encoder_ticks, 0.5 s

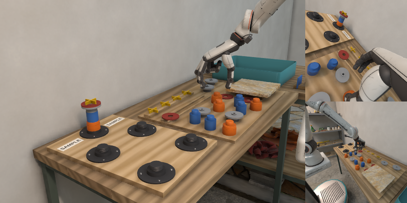R joints 32 8 124 44 38 -99, 541 -166 974, 1 1 -100, 97 25 1, 82, tips 22 14 177, 34 117 178, 9 118 178, -14 57 93, -30 55 85. Torso joints 541. Base. Camera 151 1050 1355, 47 -81 -34, -87 -49 -4
2411,2134,3459,2554,2483,923,82,22,14,177,34,117,178,9,118,178,-14,57,93,-30,55,85,541,0,0,2048

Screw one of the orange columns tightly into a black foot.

2484,2265,3394,2608,2518,736,81,22,16,177,34,117,178,9,118,178,-14,57,94,-30,55,85,541,0,0,2048
